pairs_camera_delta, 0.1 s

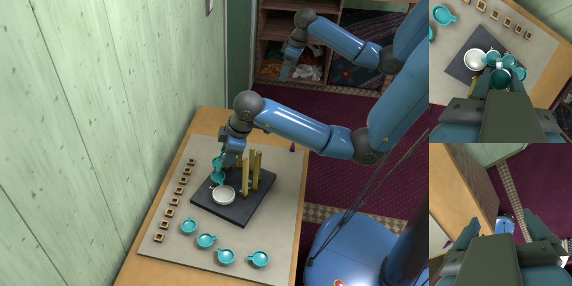R 285 -280 1421, -12 66 74, 47 -62 63, 94. L 37 38 1084, -21 59 78, 1 -80 60, 43. Camera 935, -3 -73 -69

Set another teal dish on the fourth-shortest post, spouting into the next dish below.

R: position x=+0 y=+0 z=+0 | L: position x=+22 y=-31 z=+22 rotation rx=+2.1 ry=+1.7 rz=-0.4 grip=-10
